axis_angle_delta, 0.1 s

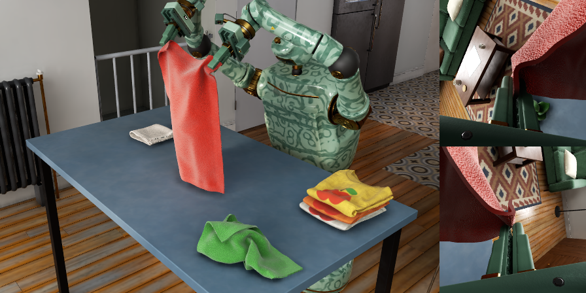R 689 -103 1251, 74 26 -62, 64 4 77, 3. L 679 125 1220, 78 -2 -62, -61 -27 -75, 3. Base. Camera 1529 1162 1553, -59 -70 -40, -77 64 0

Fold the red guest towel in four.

right position: 0.9 -0.9 0.2; rotation: 0.91 0.09 0.41 2.5; gripper: 0.3
left position: 1.3 -0.6 2.6; rotation: 0.82 0.04 -0.57 8.7; gripper: 0.0
base: 0.0 0.0 0.0
